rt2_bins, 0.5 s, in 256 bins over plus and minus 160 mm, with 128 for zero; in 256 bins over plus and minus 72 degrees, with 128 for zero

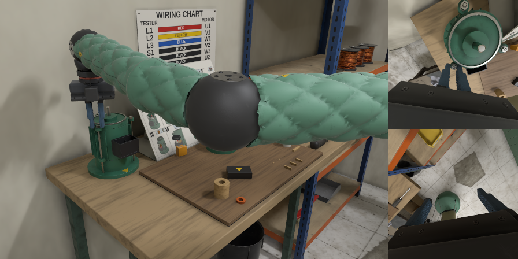R 686 -277 1133, 0 0 -100, 0 -100 0, 110. L 570 980 974, 0 0 -100, -10 -99 0, 15. Base. Camera -301 958 1296, 89 -27 -38, -29 -96 0

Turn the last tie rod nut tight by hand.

0 128 128 128 128 128 128 0 129 130 128 128 128 50 238 128 128 128
